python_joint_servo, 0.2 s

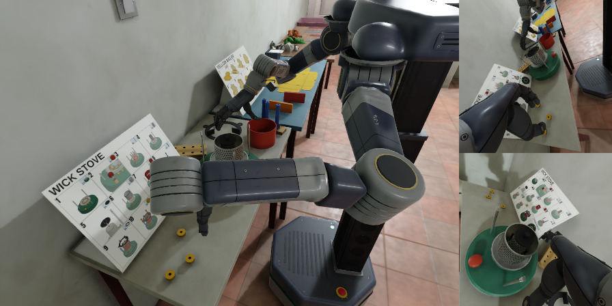R joints 36 53 -84 116 36 -79 39, 417 -11 196, -1 4 -100, 84 54 1, 96, tips 15 -36 107, 21 130 107, 3 130 109, -13 130 105, -31 125 83. L joints 81 81 -73 60 111 -103 -91, 404 492 264, 0 0 -100, -25 97 0, 39, tips 15 -20 124, 23 -73 126, 6 -74 126, -10 -40 65, -21 -39 60. Torso joints 631. Base. Camera 265 828 700, 18 -78 -59, -98 -20 -4
right.servo_j([0.621, 0.928, -1.462, 2.027, 0.623, -1.381, 0.680])
right.gripper.move(0.096)
right.move_thumb(0.015, -0.036, 0.107)
right.move_index(0.021, 0.130, 0.107)
right.move_middle(0.003, 0.130, 0.109)
right.move_ring(-0.013, 0.130, 0.105)
right.move_little(-0.031, 0.125, 0.083)
left.servo_j([1.410, 1.408, -1.277, 1.049, 1.938, -1.792, -1.594])
left.gripper.move(0.039)
left.move_thumb(0.015, -0.020, 0.124)
left.move_index(0.023, -0.073, 0.126)
left.move_middle(0.006, -0.074, 0.126)
left.move_ring(-0.010, -0.040, 0.065)
left.move_little(-0.021, -0.039, 0.060)
torso.move(0.631)
base.move(0.000, 0.000, 0.000)

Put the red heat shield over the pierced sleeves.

right.servo_j([0.865, 0.933, -1.542, 2.085, 0.785, -1.269, 0.399])
right.move_thumb(0.015, -0.036, 0.106)
right.move_index(0.021, 0.130, 0.108)
right.move_ring(-0.012, 0.130, 0.105)
left.move_thumb(0.014, -0.019, 0.124)
